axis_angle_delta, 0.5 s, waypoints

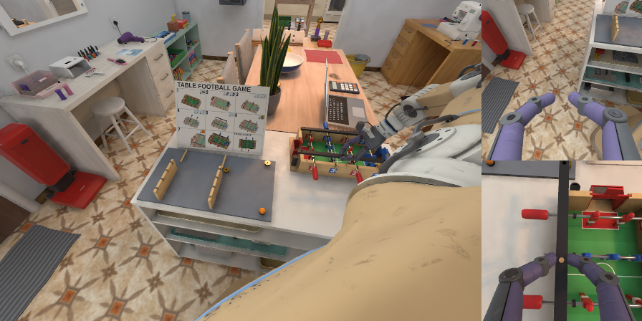R 209 -679 122, 38 34 -86, 66 -75 -1, 9, tips 0 -13 145, 0 12 146. L 406 381 216, 63 -44 -64, -57 -82 0, 17, tips 0 17 146, 0 -17 146. Base. Head -40 48. Camera 76 -52 655, 51 -43 -74, -64 -77 0

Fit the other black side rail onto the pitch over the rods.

right position: -2.7 -2.1 -0.9; rotation: -0.78 0.48 -0.39 0.1; gripper: 0.0; thumb: 0.0 2.5 -1.4; index: 0.0 -3.7 -2.4
left position: 0.0 0.0 0.0; gripper: 1.7; thumb: 0.0 0.0 0.0; index: 0.0 0.0 0.0
base: 0.0 0.0 0.0
